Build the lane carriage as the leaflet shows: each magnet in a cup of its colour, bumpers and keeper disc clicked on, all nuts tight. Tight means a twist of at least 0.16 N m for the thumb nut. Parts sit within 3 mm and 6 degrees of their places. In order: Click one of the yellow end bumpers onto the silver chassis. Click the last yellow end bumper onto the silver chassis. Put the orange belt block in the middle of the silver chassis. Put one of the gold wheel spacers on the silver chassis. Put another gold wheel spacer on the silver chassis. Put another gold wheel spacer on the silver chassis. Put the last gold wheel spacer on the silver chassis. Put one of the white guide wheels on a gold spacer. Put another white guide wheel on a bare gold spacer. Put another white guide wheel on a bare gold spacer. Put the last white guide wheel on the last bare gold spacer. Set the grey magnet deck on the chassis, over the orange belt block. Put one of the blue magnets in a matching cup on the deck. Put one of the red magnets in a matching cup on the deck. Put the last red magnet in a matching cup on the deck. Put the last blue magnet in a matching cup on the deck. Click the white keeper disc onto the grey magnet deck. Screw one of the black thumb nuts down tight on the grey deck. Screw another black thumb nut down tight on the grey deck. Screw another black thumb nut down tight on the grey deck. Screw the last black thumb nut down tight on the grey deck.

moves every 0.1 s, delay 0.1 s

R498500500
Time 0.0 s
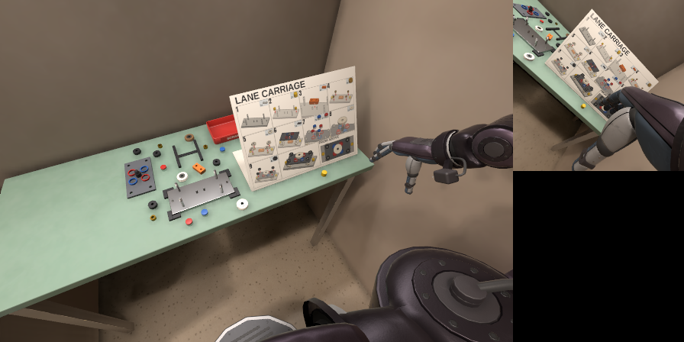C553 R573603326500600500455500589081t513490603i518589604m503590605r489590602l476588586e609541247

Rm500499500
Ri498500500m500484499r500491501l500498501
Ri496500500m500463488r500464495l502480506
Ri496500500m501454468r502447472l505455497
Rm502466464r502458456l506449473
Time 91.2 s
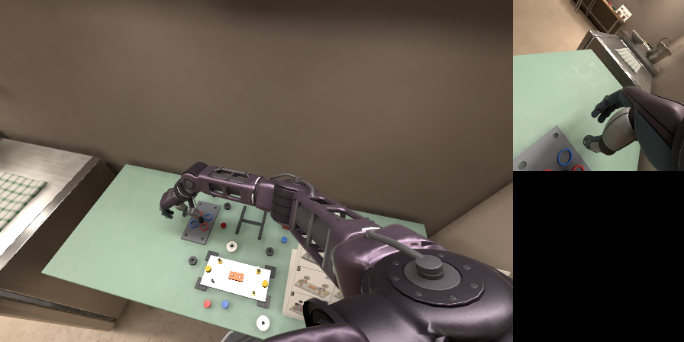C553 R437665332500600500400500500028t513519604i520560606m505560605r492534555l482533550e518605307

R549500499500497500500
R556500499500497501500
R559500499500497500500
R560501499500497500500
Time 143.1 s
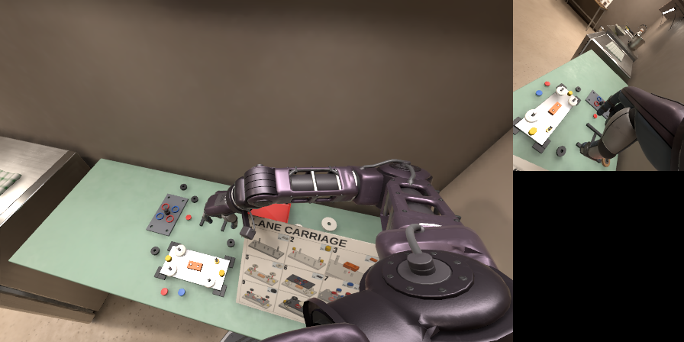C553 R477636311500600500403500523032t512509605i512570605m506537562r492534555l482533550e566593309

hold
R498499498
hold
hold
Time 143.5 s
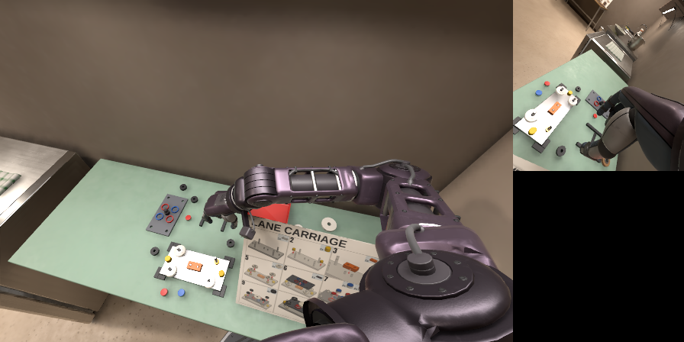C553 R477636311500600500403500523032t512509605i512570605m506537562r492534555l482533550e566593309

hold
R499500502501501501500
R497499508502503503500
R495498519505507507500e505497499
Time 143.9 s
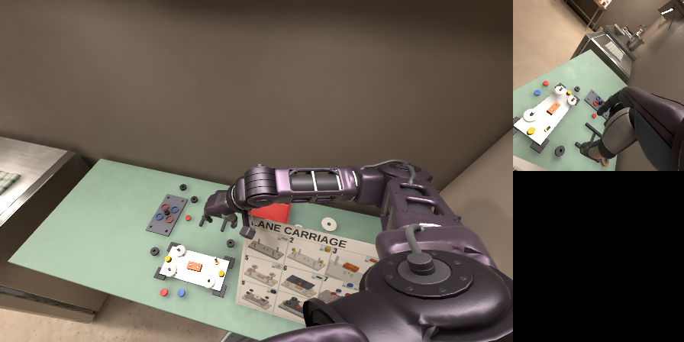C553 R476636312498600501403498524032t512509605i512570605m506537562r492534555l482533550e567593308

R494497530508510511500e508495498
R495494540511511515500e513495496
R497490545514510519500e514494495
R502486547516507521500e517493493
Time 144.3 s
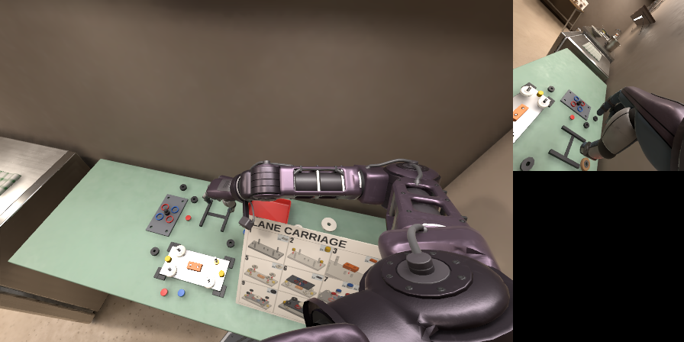C553 R474634325483598513409479535032t512509605i512570605m506537562r492534555l482533550e569592308

R506485544518503521500e518491493
R511486536518497519500e518491492
R517490524517489514500e519489492
R523499512514483508500e519489491
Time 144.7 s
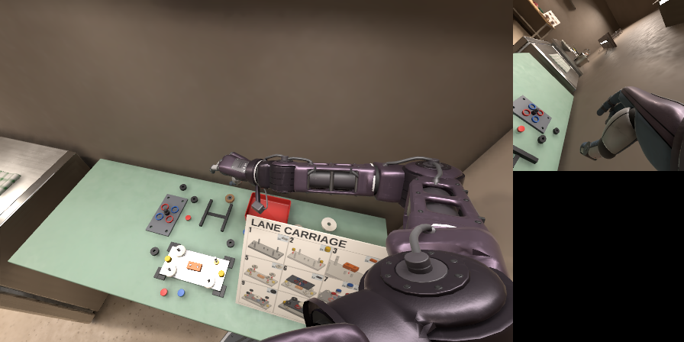C553 R476628343458584534419448527032t512509605i512570605m506537562r492534555l482533550e575588306

R530511500509478500500
R539523490504475492500e517488490
R549532484500475485500e517487490
R558539481495477478500e515487491
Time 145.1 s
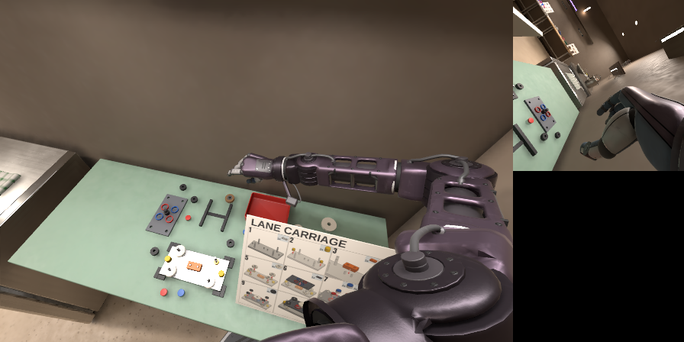C553 R492635341451583526413451492032t512509605i512570605m506537562r492534555l482533550e584582301

R564540481492481474500e513487493
R567536483490485472500e511488494
R565530485490489473500e509490495
R557522488491492476500e507493495
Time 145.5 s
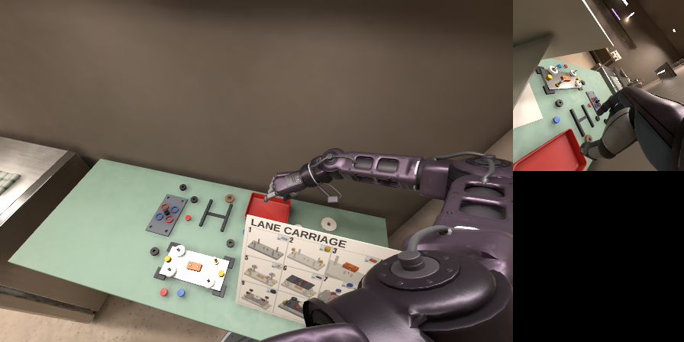C553 R516649335476597510405479477032t512509605i512570605m506537562r492534555l482533550e588578299

R546515491493495480500e505494497
R528508494495497487500
R513503497
R502500499499500498500
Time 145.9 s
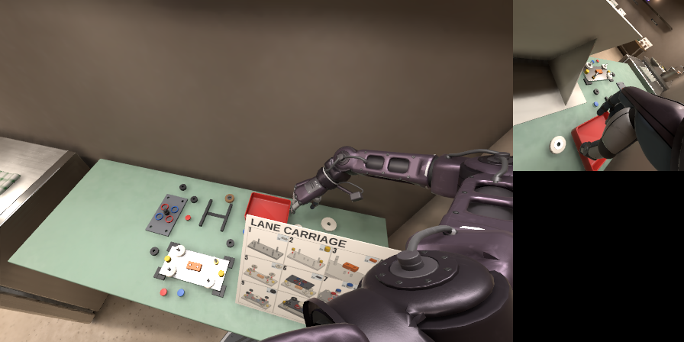C553 R534655332499600500404499472032t512509605i512570605m506537562r492534555l482533550e590576298

hold
hold
hold
R499514500501500500500
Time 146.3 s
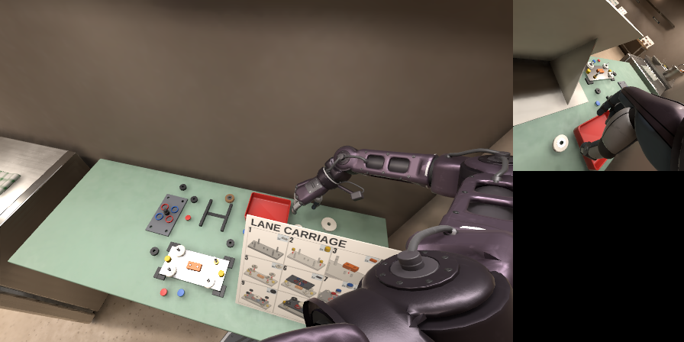C553 R534655332500600500404500472032t512509605i512570605m506537562r492534555l482533550e590576298

R499529500
R499543500
R500549501
R499550501
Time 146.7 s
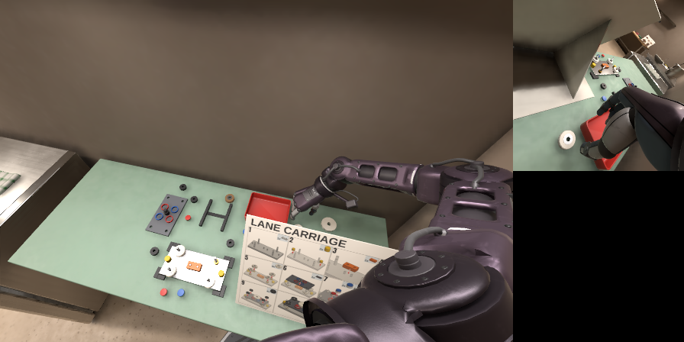C553 R534667332500600500404500472032t512509605i512570605m506537562r492534555l482533550e587582298

R499545500
R499535499
R500527499501499499500
R500519499
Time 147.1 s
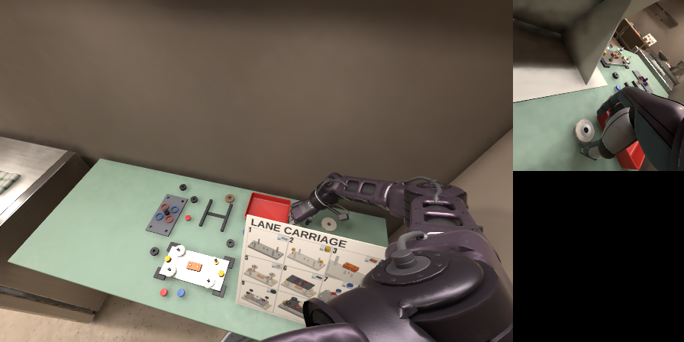C553 R534685332500600500404500471032t512509605i512570605m506537562r492534555l482533550e577596298

R499514499
R499507499
hold
hold
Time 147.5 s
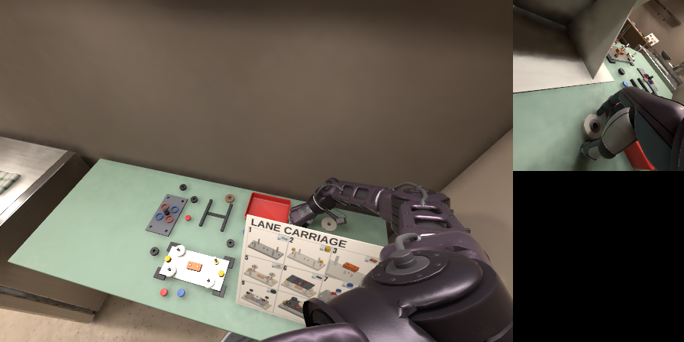C553 R534689332500600501404500471032t512509605i512570605m506537562r492534555l482533550e574599298

Rt500505500i500495500
R499500500500499500500
Ri500495500
Rt500504500i500495500
Rt500504500i500494500
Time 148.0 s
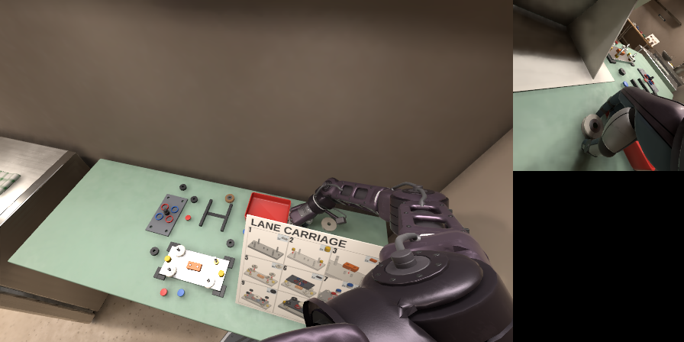C553 R534689332500600500405500470023t512514605i513564606m506537562r492534555l482533550e574599298

Rt500504500i500494500
Rt500504500i500494500
Ri500496499
Rt501508498i501491498m500500498r500500499l500500498
R499497499t501514497i502487497m500500497r500500497
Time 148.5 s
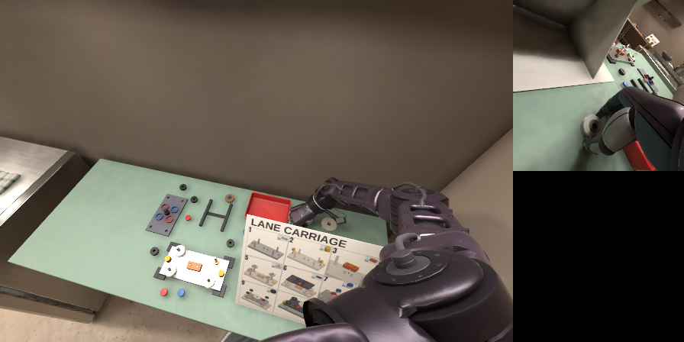C553 R534689332500600501405500470019t512516605i512560606m506537562r492534555l482533550e574599298

R499483499i502487497l501500498
R499468499t501515497i502485496m500500497r500500498l501501498
R500453499r500500498
R500445499m500500497r500500498l500500498
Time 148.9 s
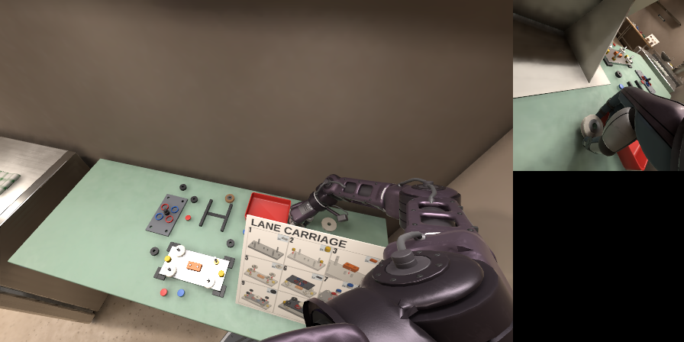C553 R534683332500600501405501470018t512517604i513559605m506537559r492534553l482533548e578595299

R499441499r500500498l500500498
R499443499
R499451499m500500498r500500498l500500498
R499461499
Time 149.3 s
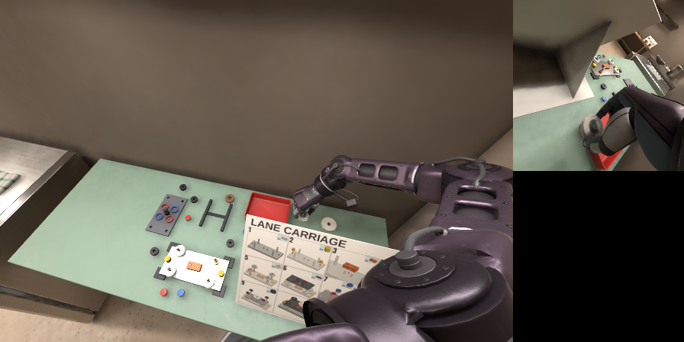C553 R534658332501600501405501470018t512517605i513559605m506537556r492534550l482534545e590576298

R499478499
R499491500m500501498r500501499l500501499
hold
hold
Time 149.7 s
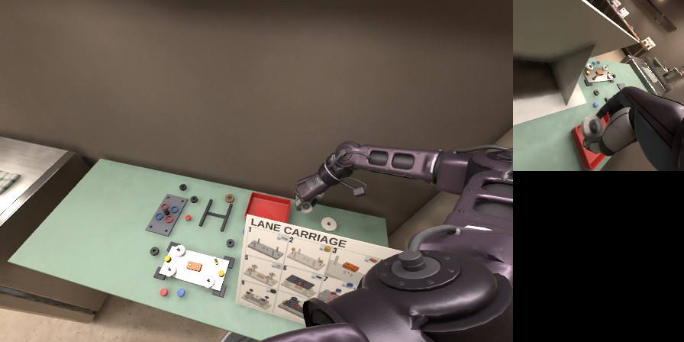C553 R534651332500600501405500470018t512517605i513559605m506538554r492534548l482534544e591573297

hold
R497500499r500501499
R491498500499501502500
R478495502499504504500
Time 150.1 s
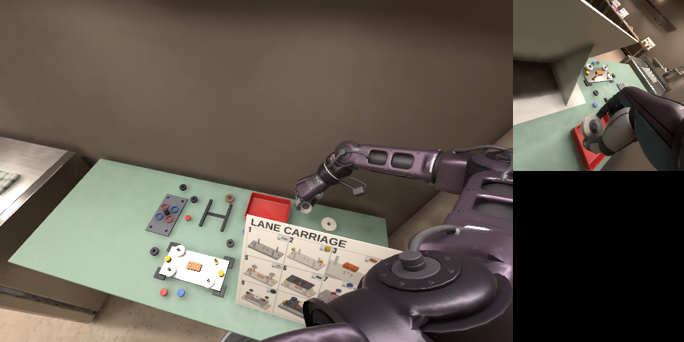C553 R534651332500600500405500470019t512517605i513559605m506538553r492535548l482535543e591573297

R463491505498507506500e490504510
R450486506497510509500e486504514
R443481508497513511500e485501516
R441477508497515513500e485498516
